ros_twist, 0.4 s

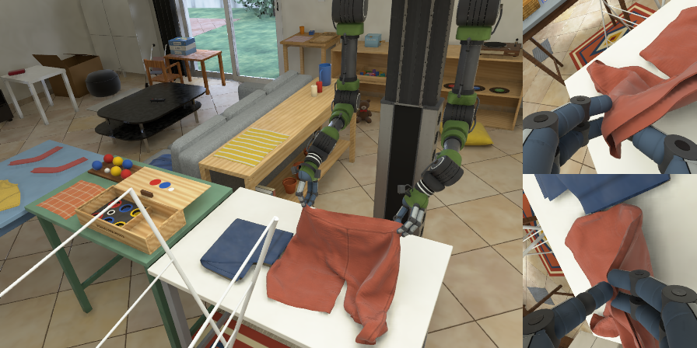R 602 -168 1004, 47 7 -88, -87 18 -46, 0, tips 0 -6 141, 12 7 144, -12 6 145. L 600 175 1004, 80 -13 -59, -47 -75 -46, 0, tips 0 5 142, 12 -7 144, -12 -6 144. Base. Camera 1619 397 1852, -69 -50 -52, -54 84 -9

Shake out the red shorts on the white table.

right_twist: {linear: {x: -0.145, y: 0.000, z: -0.127}, angular: {x: -0.05, y: 0.18, z: 0.01}}
right_gripper: {position: 0.000}
right_thumb: {thumb_x: 0.000, thumb_y: 0.000, thumb_z: 0.000}
right_index: {index_x: 0.000, index_y: 0.000, index_z: 0.000}
right_middle: {middle_x: 0.000, middle_y: 0.000, middle_z: 0.000}
left_twist: {linear: {x: -0.141, y: 0.000, z: -0.120}, angular: {x: 0.03, y: 0.14, z: 0.03}}
left_gripper: {position: 0.000}
left_thumb: {thumb_x: 0.000, thumb_y: 0.000, thumb_z: 0.000}
left_index: {index_x: 0.000, index_y: 0.000, index_z: 0.000}
left_middle: {middle_x: 0.000, middle_y: 0.000, middle_z: 0.000}
cmd_vel: {linear: {x: 0.000, y: 0.000}, angular: {z: 0.000}}
